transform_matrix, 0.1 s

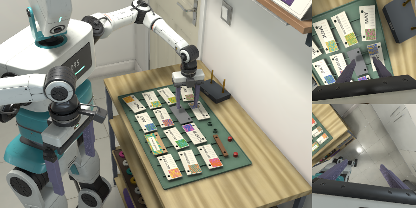R 372 -347 405, 0 0 -100, 0 -100 0, 128. L 383 448 53, 1 1 -100, 82 58 1, 68. Base. Camera 837 -897 1149, -32 72 -61, 91 41 0
right matrix: 1.000 -0.001 -0.001 0.372 -0.001 -1.000 0.000 -0.347 -0.001 0.000 -1.000 0.405; gripper: 0.128
left matrix: -0.575 0.818 0.009 0.383 0.818 0.575 0.010 0.448 0.003 0.013 -1.000 0.053; gripper: 0.068
base: 0.000 0.000 0.000

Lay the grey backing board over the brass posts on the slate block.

right matrix: 1.000 0.000 0.000 0.372 0.000 -1.000 0.000 -0.347 0.000 0.000 -1.000 0.405
left matrix: -0.702 0.712 0.004 0.369 0.712 0.702 0.000 0.425 -0.003 0.002 -1.000 0.046
